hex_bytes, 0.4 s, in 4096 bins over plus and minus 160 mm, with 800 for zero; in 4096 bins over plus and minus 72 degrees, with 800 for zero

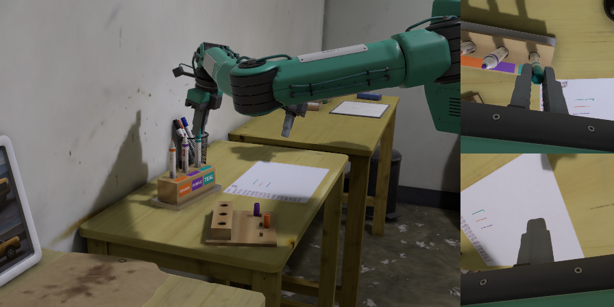R 189 446 1798, -25 90 -35, 53 43 73, 0. L -81 372 1521, -18 98 12, 52 -1 85, 14. Camera 550, 1 28 96, 100 -2 0

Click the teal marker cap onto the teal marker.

8008047FF800800800FEE7EF80087980C7FA803FF6
